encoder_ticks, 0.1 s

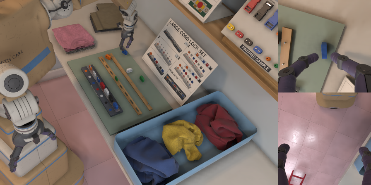R joints 121 12 -102 91 -84 29 78, 388 -130 350, 0 0 -100, 0 100 0, 126, tips 0 -74 146, 0 74 147. L joints 37 95 -110 63 -18 30 -13, 50 737 58, 0 0 -100, 2 100 0, 22, tips 0 19 146, 0 -19 146. Torso joints 558. Base. Camera 812 -316 1153, -33 57 -75, 77 63 14
3423,2180,884,3088,1097,2383,2939,126,0,-74,146,0,74,147,2464,3130,797,2767,1839,2388,1905,22,0,19,146,0,-19,146,558,0,0,2048

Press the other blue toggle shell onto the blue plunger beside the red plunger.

3423,2179,884,3087,1097,2383,2939,126,0,-74,146,0,74,147,2464,3131,798,2768,1839,2385,1905,22,0,19,146,0,-19,146,558,0,0,2048
